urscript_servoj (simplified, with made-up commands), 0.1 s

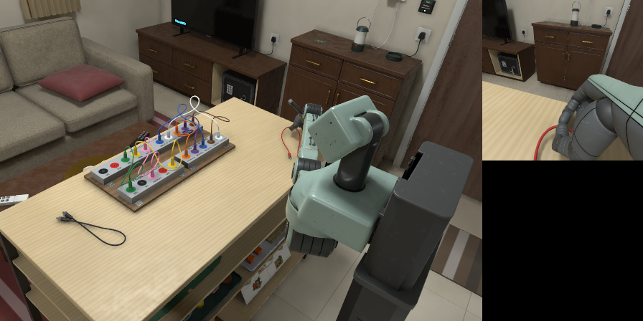R joints 64 68 39 4 -59 38, 527 -790 26, 51 -5 -86, -4 -100 3, 0, tips 23 45 129, 25 62 131, 8 53 81, -14 50 72. Torso joints 344. Base. Camera -118 680 931, 43 -69 -58, -81 -58 9
servoj([1.1182, 1.1925, 0.6764, 0.0738, -1.0299, 0.6646])
rq_move(255)
set_thumb([0.023, 0.045, 0.129])
set_index([0.025, 0.062, 0.131])
set_middle([0.008, 0.053, 0.081])
set_ring([-0.014, 0.050, 0.072])
set_torso([0.344])
set_base([0.000, 0.000, 0.0000])

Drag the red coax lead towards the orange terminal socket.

servoj([1.1198, 1.1900, 0.6814, 0.0750, -1.0327, 0.6632])
set_thumb([0.022, 0.049, 0.127])
set_index([0.026, 0.056, 0.128])
set_ring([-0.013, 0.050, 0.072])
set_base([0.000, 0.000, -0.0001])
